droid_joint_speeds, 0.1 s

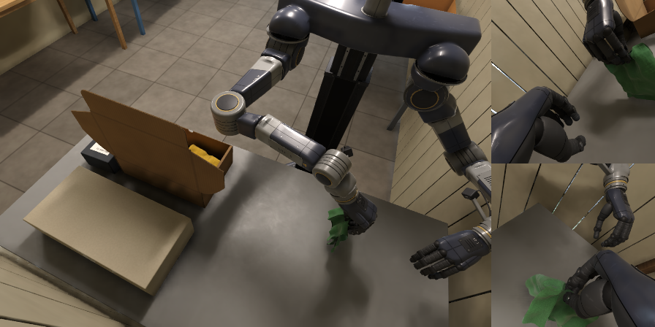R joints 6 83 -86 79 95 -57 -21, 433 146 936, 0 0 -100, 0 100 0, 0, tips 16 38 124, 21 52 126, 7 50 126, -12 47 121, -27 48 109. L joints 85 50 -64 91 97 -76 -56, 472 333 940, 26 -28 -92, -63 68 -38, 24, tips 15 -27 124, 21 -66 126, 4 -67 125, -13 -67 121, -27 -69 110. Torso joints 549. Base. Camera 858 -24 1642, -55 -21 -81, -40 92 4

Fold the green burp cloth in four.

[0.11, 0.04, 0.07, 0.09, 0.04, -0.09, 0.00, 1.00, 0.000, 0.000, 0.000, 0.000, 0.000, 0.000, 0.000, 0.000, 0.000, 0.000, 0.000, 0.000, 0.000, 0.000, 0.000, -0.02, -0.04, 0.02, -0.07, 0.06, -0.01, -0.10, 0.75, 0.000, 0.000, 0.000, 0.000, 0.000, 0.000, 0.000, 0.000, 0.000, 0.000, 0.000, 0.000, 0.000, 0.000, 0.000, -0.001, 0.000, 0.000, 0.00]
